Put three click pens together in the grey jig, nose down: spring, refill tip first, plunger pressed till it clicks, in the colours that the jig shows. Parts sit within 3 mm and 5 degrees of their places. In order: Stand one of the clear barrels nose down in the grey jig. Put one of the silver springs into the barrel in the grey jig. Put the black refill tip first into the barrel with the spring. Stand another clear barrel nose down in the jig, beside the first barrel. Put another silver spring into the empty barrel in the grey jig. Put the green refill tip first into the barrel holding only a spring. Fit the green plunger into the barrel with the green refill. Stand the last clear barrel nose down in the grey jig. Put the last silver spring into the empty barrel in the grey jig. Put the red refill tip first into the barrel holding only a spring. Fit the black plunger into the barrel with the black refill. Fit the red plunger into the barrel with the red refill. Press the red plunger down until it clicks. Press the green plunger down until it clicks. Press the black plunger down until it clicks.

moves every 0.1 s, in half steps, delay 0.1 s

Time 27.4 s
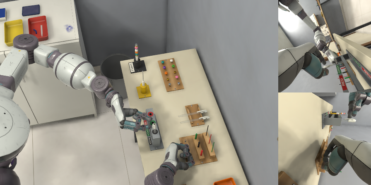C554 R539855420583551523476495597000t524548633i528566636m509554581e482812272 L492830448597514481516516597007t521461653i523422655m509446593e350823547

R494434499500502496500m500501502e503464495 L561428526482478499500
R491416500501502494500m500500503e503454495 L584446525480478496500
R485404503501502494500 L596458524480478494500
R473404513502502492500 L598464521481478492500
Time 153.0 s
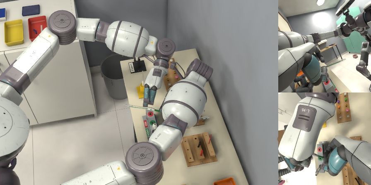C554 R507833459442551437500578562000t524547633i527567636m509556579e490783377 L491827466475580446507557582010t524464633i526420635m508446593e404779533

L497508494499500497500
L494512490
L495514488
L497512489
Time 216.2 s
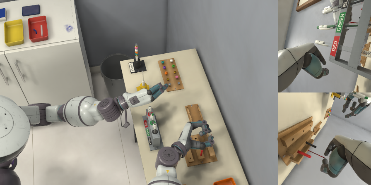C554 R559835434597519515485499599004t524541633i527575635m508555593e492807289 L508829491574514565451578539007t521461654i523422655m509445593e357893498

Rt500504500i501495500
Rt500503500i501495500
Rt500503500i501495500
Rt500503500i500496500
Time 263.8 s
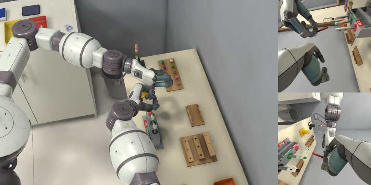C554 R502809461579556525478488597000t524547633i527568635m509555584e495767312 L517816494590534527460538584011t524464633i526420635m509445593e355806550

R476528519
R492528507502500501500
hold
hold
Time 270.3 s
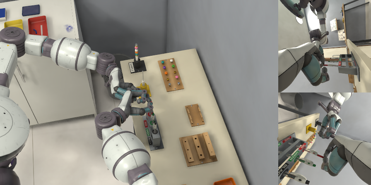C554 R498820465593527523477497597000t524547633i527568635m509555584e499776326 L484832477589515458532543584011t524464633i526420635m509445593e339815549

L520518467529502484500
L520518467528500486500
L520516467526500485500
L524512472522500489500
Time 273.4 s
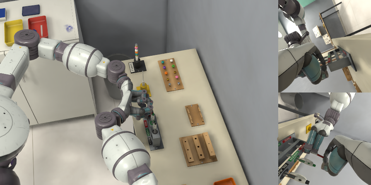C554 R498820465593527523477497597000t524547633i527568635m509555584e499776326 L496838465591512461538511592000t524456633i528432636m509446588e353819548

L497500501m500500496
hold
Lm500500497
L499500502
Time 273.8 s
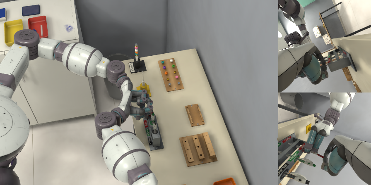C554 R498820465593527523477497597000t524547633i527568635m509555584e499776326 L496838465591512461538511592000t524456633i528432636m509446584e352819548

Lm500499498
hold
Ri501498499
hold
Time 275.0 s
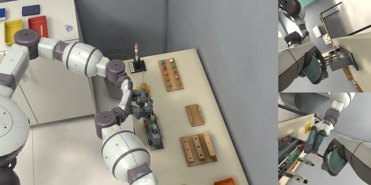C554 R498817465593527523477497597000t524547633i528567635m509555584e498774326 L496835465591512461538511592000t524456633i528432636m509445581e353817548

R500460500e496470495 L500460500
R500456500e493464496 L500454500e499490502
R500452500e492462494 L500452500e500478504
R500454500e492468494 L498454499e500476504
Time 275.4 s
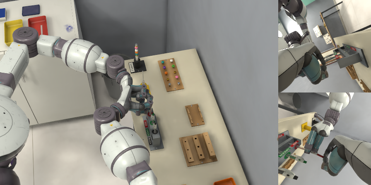C554 R498809465593527523477497597000t524547633i528567634m509555584e497768325 L496827465591512461538511592000t524456633i528432636m509445581e353814549

R502454501e492468494 L500454500e500476504
R500462500t500501500e494474494 L500464500e501484503
R500468500t500502500i500499500e495478493 L500468500
R500476500i500498500m500500499e495482497 L500476500
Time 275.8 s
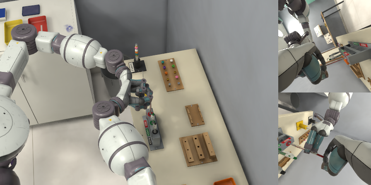C554 R498800465593527523477497597000t524548632i528566634m509555584e496762324 L496819465591512461538511592000t524456633i528432636m509445581e353810549

R500482500i500499500m500500498 L500482500
R500492500i500499500m500500499
Rt500502499i500498499
hold
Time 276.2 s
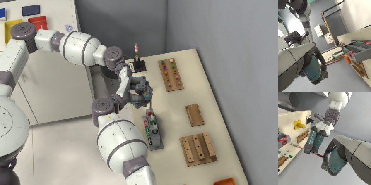C554 R498797465593527523477497597000t524549633i528566635m509555582e495760323 L496815465591512461538511592000t524456633i528432636m509445581e353809550

R500500500
Rt501503499i501497499m500501499
Rm500501498
Rt501504498i501496498m500501497
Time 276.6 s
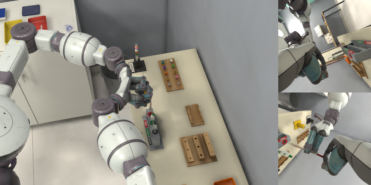C554 R498797465593527523477497597000t524549633i528565635m509555582e495760323 L496816465591512461538511592000t524456633i528432636m509445581e353809550

Rt500505498
Rt500501500i500499500m500500498
Rm500499501 L500498500501500498500
Rm500499503
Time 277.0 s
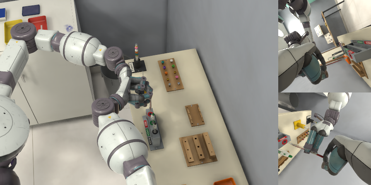C554 R498797465593527523477497597000t524549633i528565635m509555579e495760323 L496815465591512461538511592000t524456633i528432636m509445581e353809550

Rt500501499i500499499m500499504
Rm500500504
R497498501502498496500 L501498503502500496500
R495494502505496491500 L502496505503500490500
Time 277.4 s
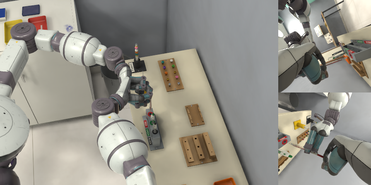C554 R498797465593526524476497597000t524549633i528566635m509555584e495760323 L496815465591511461538510592000t524456633i528432636m509445581e353809550

R492490502506494485500m500500501 L502492508505502487500
R491488504509494480500 L503488511507502483500
R488488505508492477500 L502484513510502478500
R488488505510492473500e505518498 L502484513511502474500
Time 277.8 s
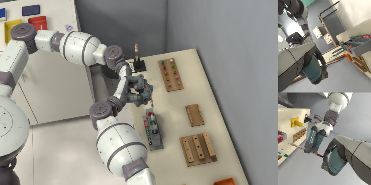C554 R496794466595513529471496596000t524549633i528566635m509555585e496764323 L497813467592502460540501592000t524456633i528432636m509445581e352811549

R487484507511490472500 L503482515512502473500
R486484509510490469500 L505478516513502471500
R485484508509488466500 L504478518514504469500
R485486508511488463500e507526499 L504474518515504467500
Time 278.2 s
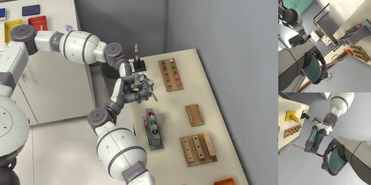C554 R493790468593491536464496593000t524549633i528566635m509555585e497768323 L497808470590487458540484590000t524456633i528432636m509445581e352813549

R485486508510488460500e504524500 L506472519516502466500e503502499
R484484509508488459500e504522502 L506470519517502464500e502498501
R484486509508490459500t500502500e504522502 L505470521515504463500e505510498
R485484510508490456500e503520504 L505468521515504463500
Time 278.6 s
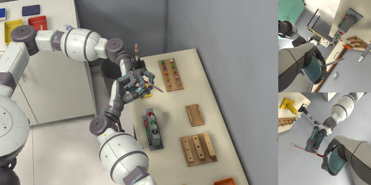C554 R490786470585467541457501590000t524549633i528566635m509555585e498772323 L498802474584472454536466587000t524456633i528432636m509445581e352813549

R486484513506490455500e502516505 L503468520516504461500
R488486514505490457500e502508501 L503464520518502462500
R486484513505492457500e501500503 L504462518516502461500
R487484511505494457500e501496503 L502462517515502463500
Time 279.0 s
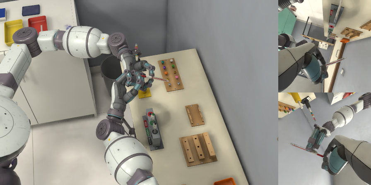C554 R486781473568442544453511587000t524549633i528566635m509555585e498775323 L498794478574457448527447581000t524456633i528432636m509445581e354816549

R489490512503494456500e500500509 L502468517516504466500
R493492512502496458500e500498509 L501468519516504466500
R495488513501496460500e498490508 L502466517513502466500
R493488512501498464500e498486508 L501466514513502466500
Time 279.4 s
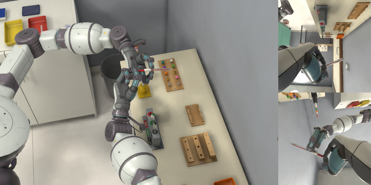C554 R483778475544422545456525586000t524549633i528566635m509555585e498774325 L498786481558446440512432573000t524456633i528432636m509445581e357818548

R492486511500498466500e496484512 L500466513513502471500
R492490511501500469500e497484510 L498472512512502473500e508500498
R497492510500500470500e497482510 L499474511511502476500
R498492508500500475500t500501499 L500478509510502478500
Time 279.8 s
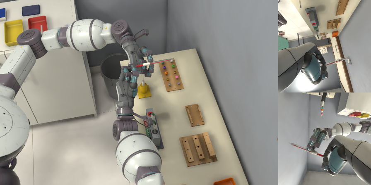C554 R481776477527415545461533586000t524549633i528566635m509555585e498771327 L497780483547441434500425567000t524456633i528432636m509445581e359817547

R501492507501502478500 L501480507508502481500
R499494506501502482500 L499482506507502483500
R497498505499502488500 L500488504504500488500
hold
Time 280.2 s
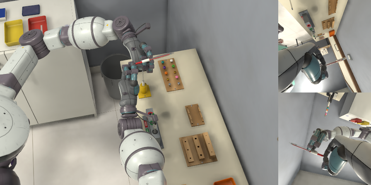C554 R480774479514411544468538586000t524549633i528566635m509555585e497769328 L497776485538440430491422562000t524456633i528432636m509445581e362818547

L500500500500500500500
L498500499
hold
hold
hold
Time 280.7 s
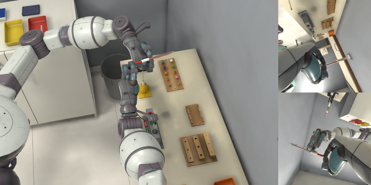C554 R480774479513412545468539586000t524549633i528566635m509555585e497769328 L497776485538440430491422562000t524456633i528432636m509445581e362818547

hold
hold
Rt501502499 L499500502
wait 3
Rt500501500
Rt500498500i499502500m500500503
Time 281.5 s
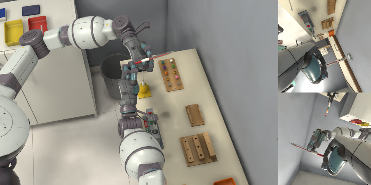C554 R480774479513412545468539586000t524549633i528566635m509555585e497769328 L496776485538440430491422562000t524456633i528432636m509445581e362818547

Rt500493500i499508500m500500506
Rt500491500i499510500m500500503
Rm500500503
Rm499500503
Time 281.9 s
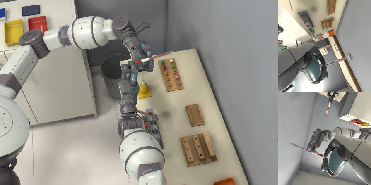C554 R480774479514412545468539586002t524542633i527574635m509555590e497769328 L496776485538440430491422562000t524456633i528432636m509445581e362818547

hold
Rm500500502
hold
R500500500503500504500
R499500502504502509500
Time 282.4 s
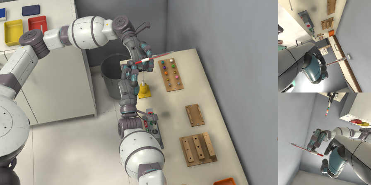C554 R480774479513412545468539586006t524539633i527576635m509554593e497769328 L496776485538440430491422562000t524456633i528432636m509445581e362818547

R498502504506504514500
R498502504509504516500e505520516 Lt502497499
R499502502510504519500
R501502503508504518500
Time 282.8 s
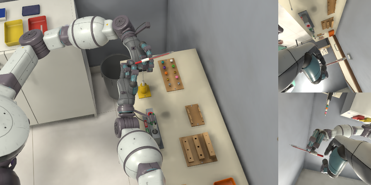C554 R480774479523411540466531589006t524539633i527576635m509554593e498773332 L497776485538440430491422562000t524456633i528432636m509445581e362818547

R501504503507504517500
R504502505507504513500
R511500506
R515498506
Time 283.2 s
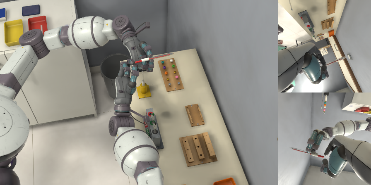C554 R481775480533412535466523591006t524539633i527576635m509554593e499777334 L497776485538440430491422562000t525456633i528432636m509445581e362818547

R515500506
R512500504499500502500e499496502
R507500504e499494502
Re500496500
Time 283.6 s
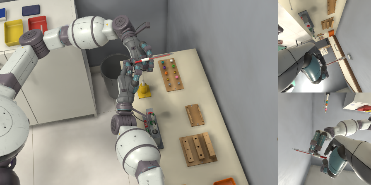C554 R484775481534413534466523591006t524539633i527576635m509554593e499777334 L497776485538440430491422562000t525456633i528432636m509445581e362817547

R500502500
hold
hold
hold
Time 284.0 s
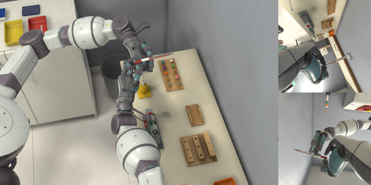C554 R484775481535413535466523591006t524539633i527576635m509554593e499778334 L497776485538440430491422562000t525456633i528432636m509445581e362818547

R497498501
R498498504
R498498504
R498498504
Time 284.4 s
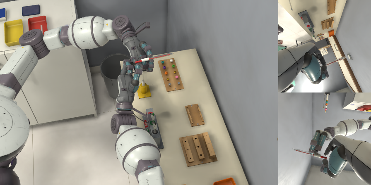C554 R484774481535413535466523591006t524539633i527576635m509554593e499777335 L496776485538440430491422562000t525456633i528432636m509445581e362818547

hold
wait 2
Rt500504500i500497500
Rt500505500i500495500
Rt500505500
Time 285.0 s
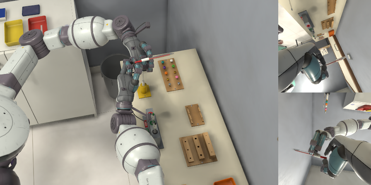C554 R483774482535413535466523591003t524541633i527575635m509554593e499777335 L496776485538440430491422562000t525456633i528432636m509445581e362818547

Rt500503500i500495500
Rt500503500i500495500
Rt500503500i500495500
Rt500503500i500496500
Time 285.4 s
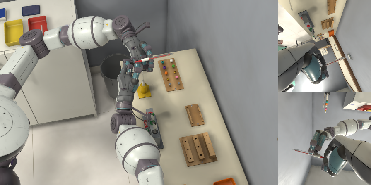C554 R483774482534413535466523591000t524546633i527569635m509554593e499777335 L496776485538440430491422562000t525456633i528432636m509445581e362818547

Rt500500499i500499500
Rt501502498i501498498m500500498
Rt501503498i501496497m500499496
hold
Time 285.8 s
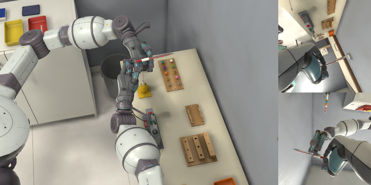C554 R483774482534413535466523591000t524546633i527568636m509554592e499777335 L497776485538440430491422562000t525456633i528432636m509445581e362818547

Rt501504499m500500496
Rm500500496
Rm500500496
Rt500504498m500500496
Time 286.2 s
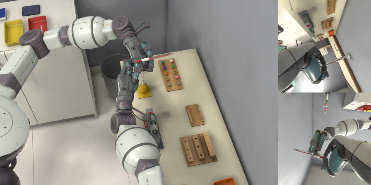C554 R483774482534413535466523591000t524546633i528568635m509554586e499777335 L496776485538440430491422562000t525456633i528432636m509445581e362818547

R499498502 Lt500497499
Rm500500496
R496500500
R495500497m500501497
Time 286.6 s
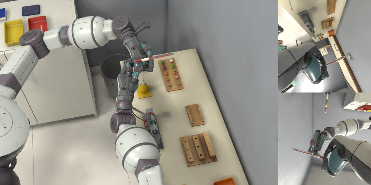C554 R483774482534413535466523591000t524546633i528568635m509554583e499777335 L496776485538440430491422562000t525456633i528432636m509445581e362818547

R493500496
R493500496
R496500500m500501499
hold
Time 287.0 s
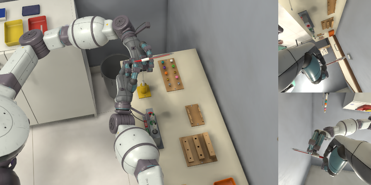C554 R482774481534413535466523591000t524546633i528568635m509555580e499778335 L496776485538440430491422562000t525456633i528432636m509445581e362818547

hold
hold
R504500500500500496500e498490504 L504496500503500495500
R509498500498500490500 L510492498503502490500
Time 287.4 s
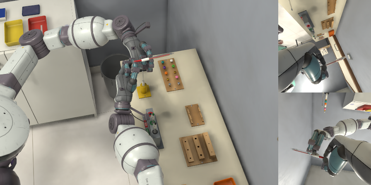C554 R482774481534413535466523591000t524546633i528568635m509556579e499777335 L497776485538440430490422562000t525456633i528432636m509445581e362818547

R512496499497502485500 L513488498503502486500
R514496499496502482500 L515488497501502485500
R517496498496502478500 L517486498503502481500
R521496500497504476500 L519484499502502479500
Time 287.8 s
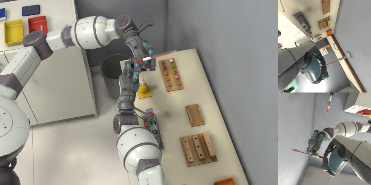C554 R484773481525410536470528591000t524546633i528568635m509556579e498774333 L499773484531438428483422560000t525456633i528432636m509445581e368820545

R522494501495504475500e496476491 L521482500503502477500
R522494501494504474500e495470493 L522480498503502477500
R523492499495506472500e494466490 L522478498503502474500
R523496499495506472500 L522480498503502474500
